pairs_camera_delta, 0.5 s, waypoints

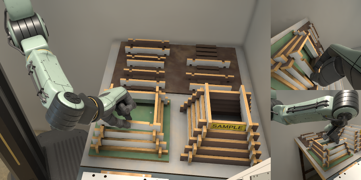R -24 91 852, 53 59 60, 20 -78 59, 0, tips 20 44 149, 23 67 150, 8 54 76, -13 51 67. Base. Camera 818, -2 -69 -73

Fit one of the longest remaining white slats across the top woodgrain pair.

position x=+1 y=+8 z=+8 rotation rx=-0.1 ry=+0.0 rz=+0.0 grip=+1 thumb thumb_x=+2 thumb_y=+10 thumb_z=-3 index index_x=+1 index_y=-9 index_z=-3 middle middle_x=+0 middle_y=-1 middle_z=+1 ring ring_x=+0 ring_y=+0 ring_z=+0 | base forward=+0 left=+0 turn_left=+0.0
